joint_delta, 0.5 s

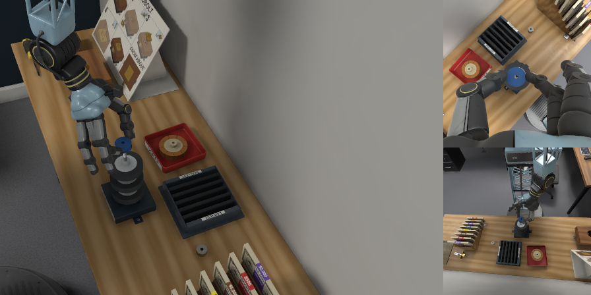R joints -7 40 11 142 66 -39 88, 522 -3 1048, 35 -40 -85, -76 -65 -1, 35, tips 0 -32 176, 30 95 176, 0 26 178, -30 94 176. Torso joints 743. Camera 297 -812 1944, 37 57 -74, 89 -45 9

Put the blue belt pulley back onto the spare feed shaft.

R497515497490516495504486t500505499i500502499m500492498r500503499
